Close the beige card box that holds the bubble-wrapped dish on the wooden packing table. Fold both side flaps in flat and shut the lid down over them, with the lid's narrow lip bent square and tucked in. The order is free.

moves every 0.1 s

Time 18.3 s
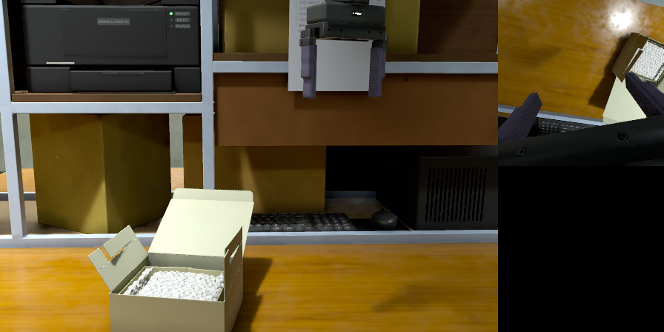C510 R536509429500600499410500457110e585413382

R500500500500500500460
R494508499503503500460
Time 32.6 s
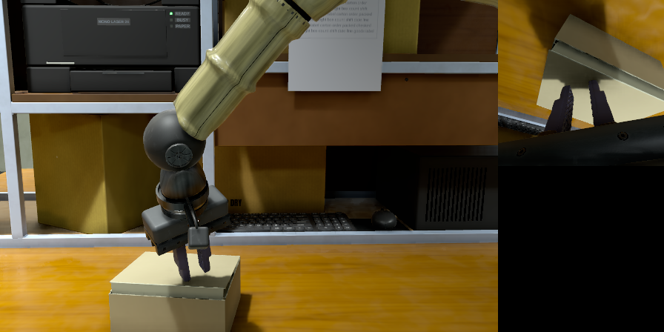C510 R481574419505591541415526454022e533468380

hold
hold
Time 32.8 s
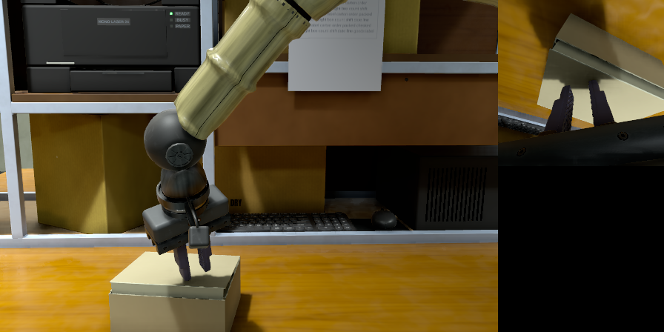C510 R481574420505591541415526454022e534468380

hold
R501504501
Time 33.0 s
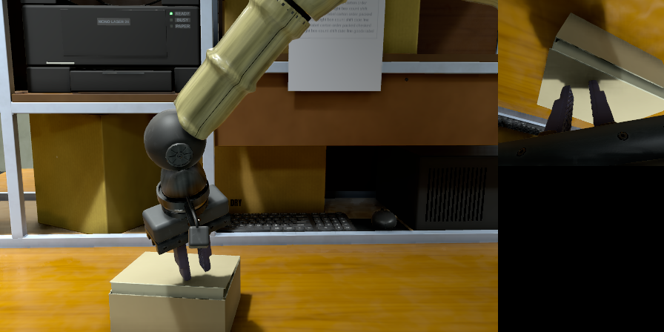C510 R481574420505591541415526454022e534468381

R501507501
R501508500
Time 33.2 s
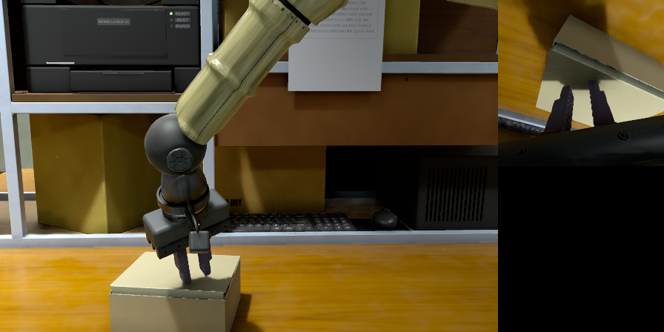C510 R481576420505591541415526454022e533469380

R500507500
R501506501
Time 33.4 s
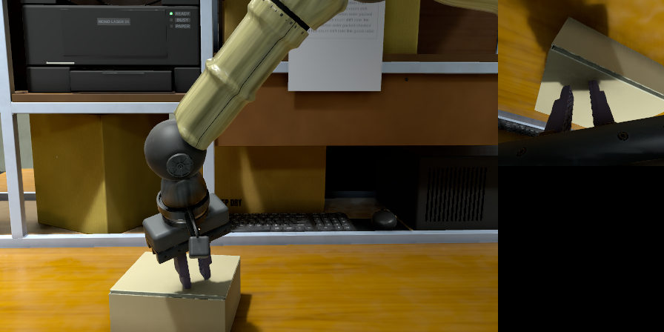C510 R481577419505591541415526454022e533470380

R501501501
R501491501
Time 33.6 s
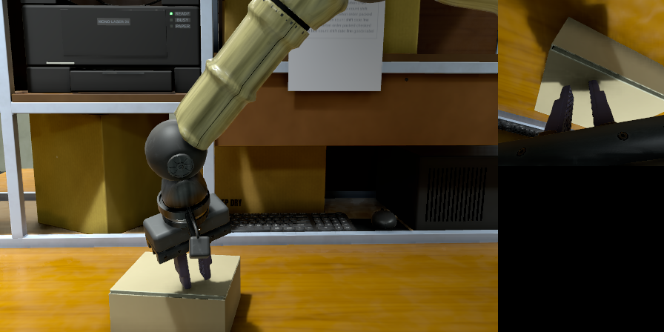C510 R481577420505591541415525454022e533470380

R501482501
R500485500
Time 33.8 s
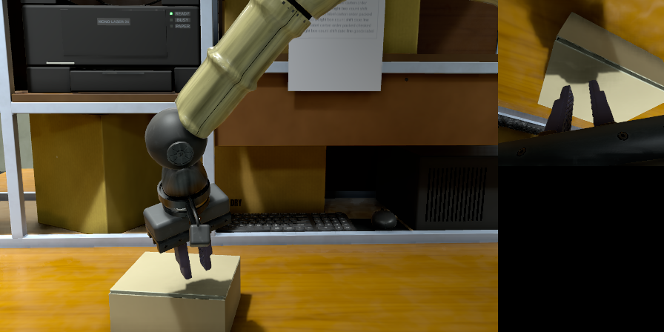C510 R481573420505591541415526454022e534467380

R500494499
hold
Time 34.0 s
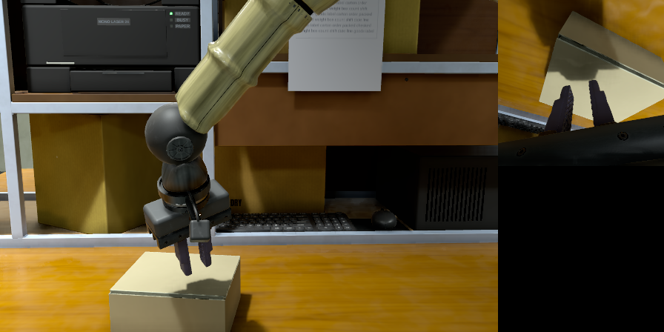C510 R481572420505591541415526454022e534466380

hold
hold
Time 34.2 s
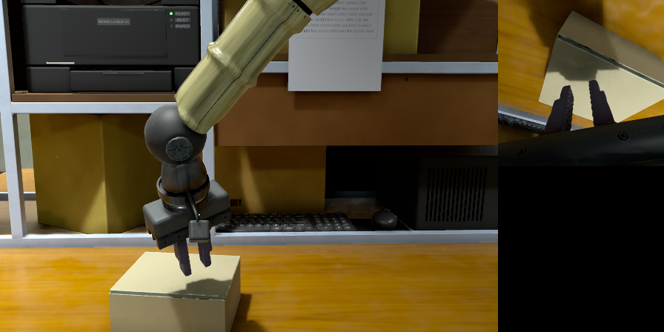C510 R481572420505591541415526454022e534466380

hold
hold
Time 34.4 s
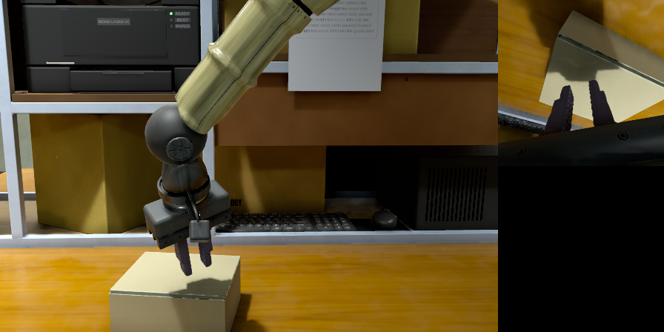C510 R481572420505591541415526454022e534466380

R500499498
R499500498
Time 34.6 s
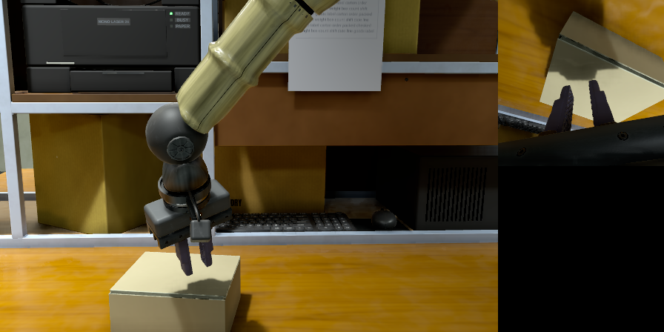C510 R481572420505591541415526454022e534466380

hold
hold
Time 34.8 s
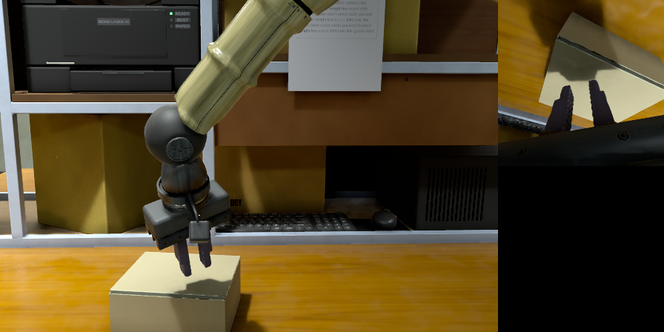C510 R481572420505591541415526454022e534466380

hold
R500488499500500500540e504492503
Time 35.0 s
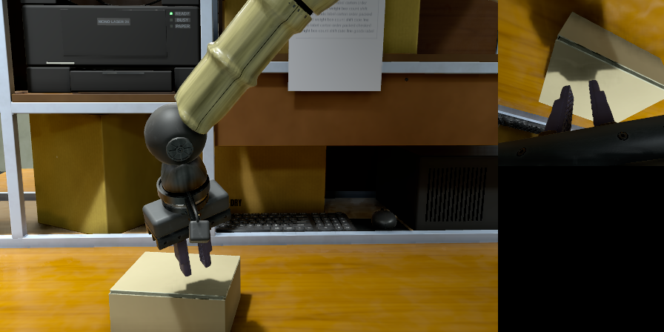C510 R481572420505591541415526454022e534466380

R500475497500500500540
R502463492500500500540
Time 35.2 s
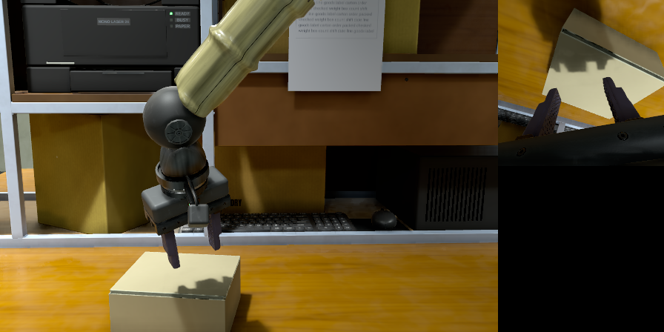C510 R481565419505591541415526454062e535463381

R503457486500500500540
R504456479500500500540
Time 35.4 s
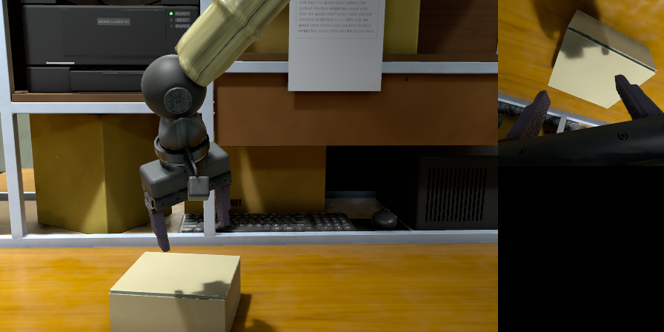C510 R481556415505591541415525453097e538455378

R505462479500500500524
R504479489
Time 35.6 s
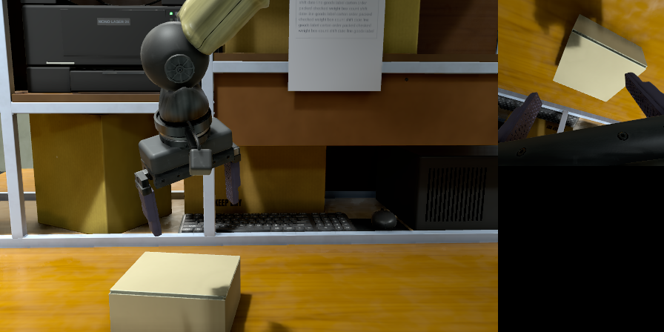C510 R483548410504591541415525453110e540448375

R502493498
hold
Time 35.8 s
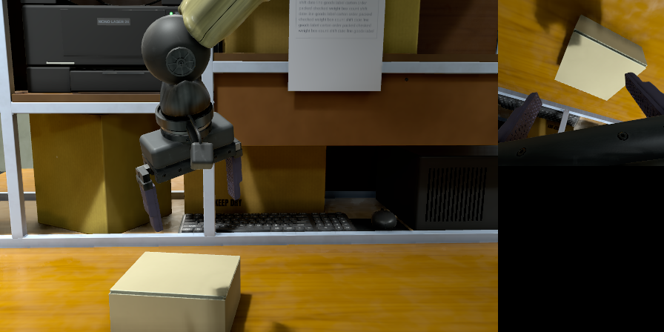C510 R483548410505591541415525453110e541446375

hold
hold
hold
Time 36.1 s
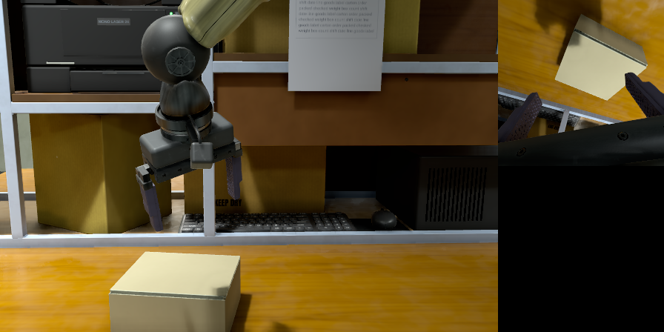C510 R483548411505591541415525454110e541446375

R499501499
R498501498
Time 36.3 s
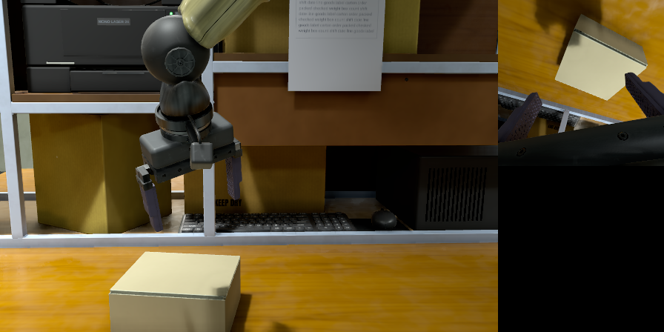C510 R483548411505591541415525453110e541447375

hold
hold
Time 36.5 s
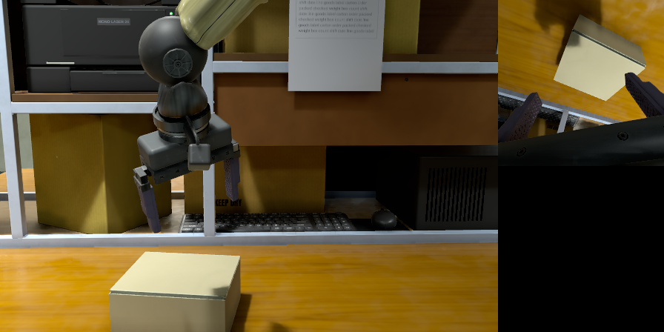C510 R482548410505591541415526453110e541447375

hold
hold
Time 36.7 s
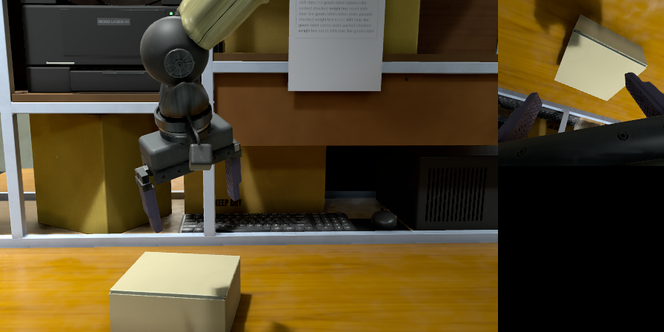C510 R483548411505591541415526454110e541447375

hold
R499500499500500500500
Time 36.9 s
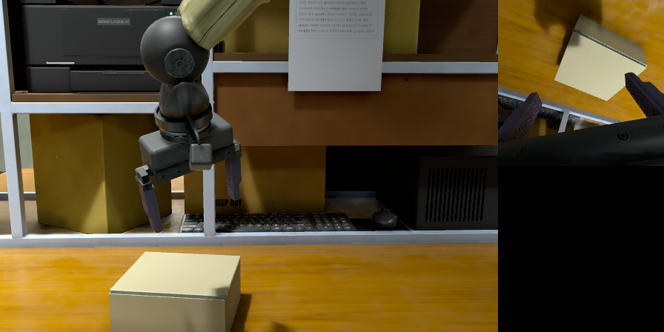C510 R483548411505591541415526454110e541447375

hold
R500499499
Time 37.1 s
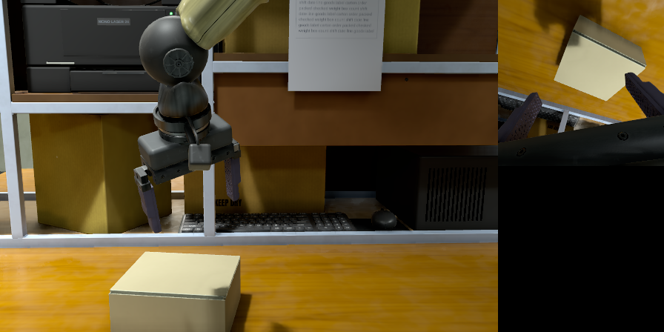C510 R482548410505591541415526454110e541447375

hold
hold
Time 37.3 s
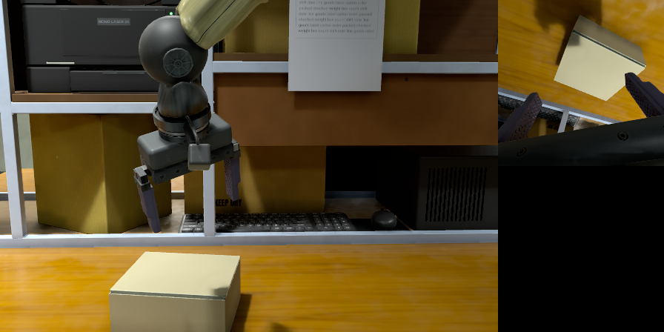C510 R482548410505591541415526454110e541447375

hold
hold
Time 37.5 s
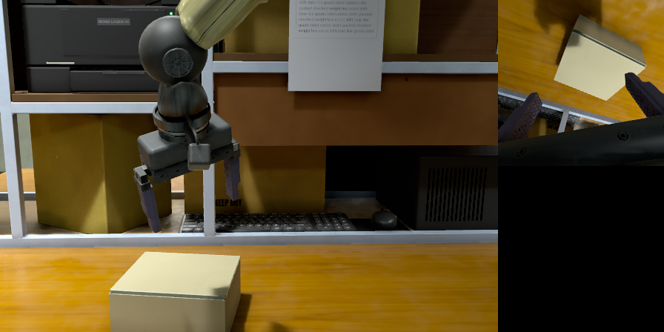C510 R482548411505591541415525454110e541447375

hold
R501499500
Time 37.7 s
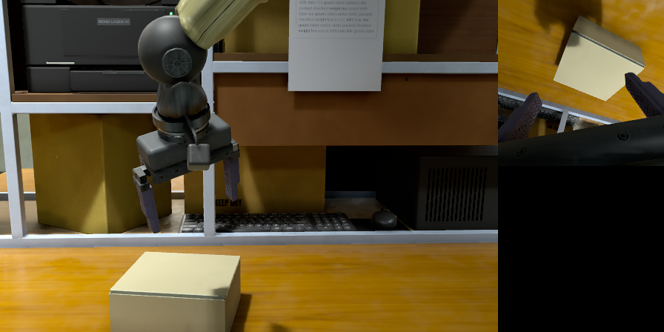C510 R482548410505591541415526453110e541447374

hold
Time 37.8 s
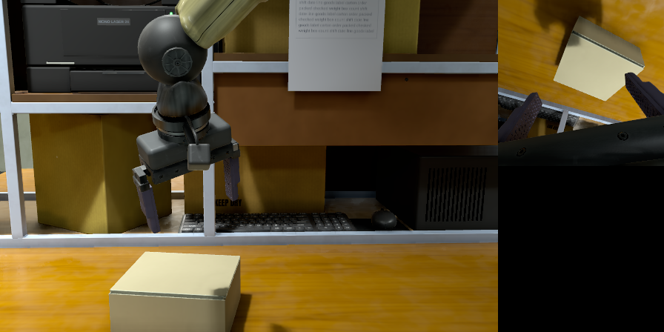C510 R482548410505591541415526453110e541447374

hold
R501500501
done
